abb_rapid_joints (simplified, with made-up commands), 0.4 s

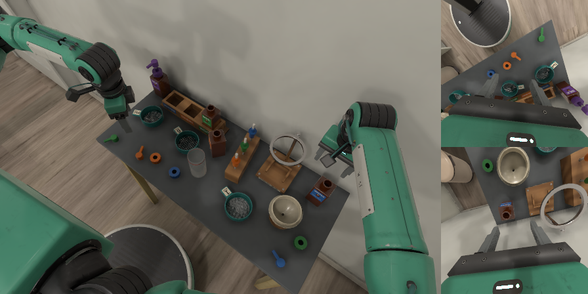R joints 114 68 -113 91 -82 87 -147, 589 -502 999, 4 0 -100, 21 98 1, 69. L joints 95 32 -85 122 98 -94 44, 437 77 1005, -1 0 -100, 73 69 0, 70. Torso joints 594. Base. Camera 175 -392 1617, 44 25 -86, 49 -87 0
T_ROB_R: MoveAbsJ [113.7,68.3,-113.0,91.2,-82.5,86.8,-147.0], v10, fine, tool0;
T_ROB_R: g_MoveTo 69.1;
T_ROB_L: MoveAbsJ [95.0,32.2,-85.3,122.3,97.7,-94.1,43.7], v10, fine, tool0;
T_ROB_L: g_MoveTo 70.0;
Set_torso [594.1];
Set_base [0.0,0.0,0.0];

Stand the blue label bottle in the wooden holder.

T_ROB_R: MoveAbsJ [107.9,69.4,-114.1,88.7,-83.8,82.6,-149.8], v200, fine, tool0;
T_ROB_L: MoveAbsJ [95.0,32.3,-85.3,122.3,97.7,-94.1,43.7], v10, fine, tool0;
Set_base [0.0,-0.1,0.0];
